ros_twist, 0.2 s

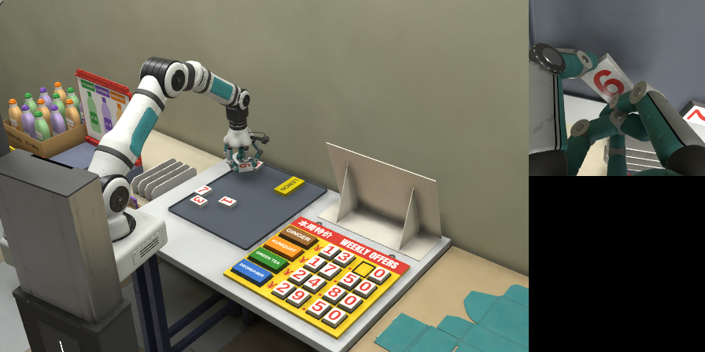R 707 17 53, 0 0 -100, -68 74 -1, 41, tips 0 -44 146, -14 4 117, 12 17 147, -12 17 147, 20 7 91. Base. Camera -870 -1069 1173, 72 45 -52, 51 -86 -4

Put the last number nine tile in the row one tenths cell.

twist: {linear: {x: -0.099, y: -0.228, z: 0.029}, angular: {x: 0.03, y: 0.00, z: -0.82}}
gripper: {position: 0.027}
thumb: {thumb_x: 0.000, thumb_y: 0.000, thumb_z: 0.000}
index: {index_x: 0.000, index_y: 0.000, index_z: 0.000}
middle: {middle_x: 0.000, middle_y: 0.000, middle_z: 0.000}
ring: {ring_x: 0.000, ring_y: 0.000, ring_z: 0.000}
little: {little_x: 0.000, little_y: 0.000, little_z: 0.000}
cmd_vel: {linear: {x: 0.000, y: 0.000}, angular: {z: 0.00}}
